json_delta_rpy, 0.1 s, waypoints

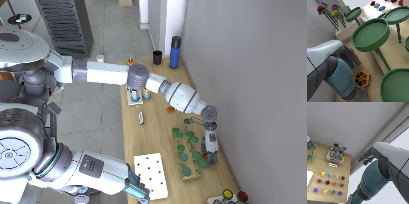R 406 -500 1446, 0 0 -100, 96 -27 0, 119, tips 21 -14 152, 30 130 154, 6 130 155. L 864 -152 885, 0 0 -100, -6 100 0, 68, tips 21 -14 153, 34 -102 155, 9 -102 155. Base. Camera 473 -688 1931, 10 68 -72, 99 -15 0

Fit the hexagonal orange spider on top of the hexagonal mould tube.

{"right": {"position": {"x": -0.2, "y": 0.4, "z": 0.5}, "thumb": {"thumb_x": -0.1, "thumb_y": 0.1, "thumb_z": 0.0}, "index": {"index_x": 0.0, "index_y": -0.1, "index_z": 0.0}}, "left": {"position": {"x": 0.1, "y": 0.6, "z": -4.1}, "thumb": {"thumb_x": 0.0, "thumb_y": -0.6, "thumb_z": 0.0}, "index": {"index_x": 0.0, "index_y": 0.7, "index_z": 0.0}, "middle": {"middle_x": 0.0, "middle_y": 0.7, "middle_z": 0.0}}, "base": {"forward": 0.2, "left": -0.3, "turn_left": 0.0}}
